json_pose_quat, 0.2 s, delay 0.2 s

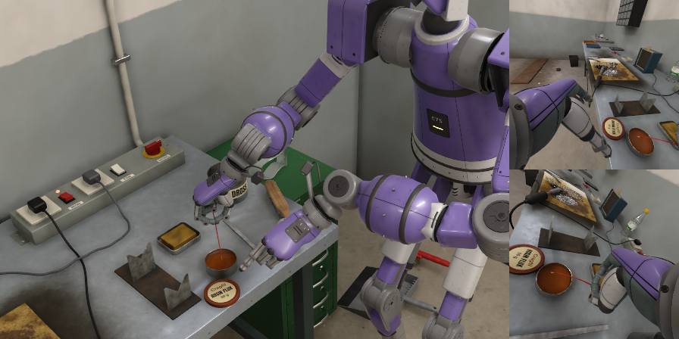R 451 -315 72, -1 0 -100, 82 -57 -1, 0, tips 17 40 107, 19 51 108, 7 45 63, -10 43 56. L 503 -102 147, 9 -61 -79, -99 -13 -1, 66, tips 15 9 124, 15 -101 125, 6 -44 74, -10 -40 66. Camera 1160 637 1031, -55 -62 -57, -71 70 -7
{"right": {"position": [0.451, -0.315, 0.072], "rotation": [0.002, -0.886, -0.464, 0.003], "gripper": 0.000, "thumb": [0.017, 0.040, 0.107], "index": [0.019, 0.051, 0.108], "middle": [0.007, 0.045, 0.063], "ring": [-0.010, 0.043, 0.056]}, "left": {"position": [0.503, -0.102, 0.147], "rotation": [0.210, 0.710, -0.625, 0.247], "gripper": 0.066, "thumb": [0.015, 0.009, 0.124], "index": [0.015, -0.101, 0.125], "middle": [0.006, -0.044, 0.074], "ring": [-0.010, -0.040, 0.066]}}

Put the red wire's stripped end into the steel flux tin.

{"right": {"position": [0.454, -0.310, 0.046], "thumb": [0.018, 0.051, 0.101], "index": [0.021, 0.041, 0.102]}, "left": {"index": [0.015, -0.102, 0.125], "middle": [0.006, -0.043, 0.073]}}
